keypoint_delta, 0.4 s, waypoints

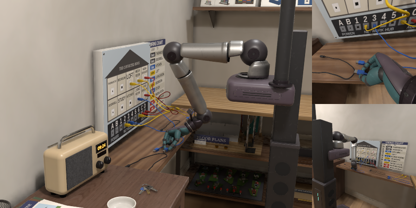R 61 604 1609, -37 72 -58, -84 0 54, 3, tips 15 34 124, 16 59 125, 7 45 65, -10 42 58, -22 41 53. Base. Camera 624, 0 24 97, 100 -1 0

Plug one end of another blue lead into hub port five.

R527452515484499509493499507t501514495i502487495m500500499r500501499l500500499 B500500500
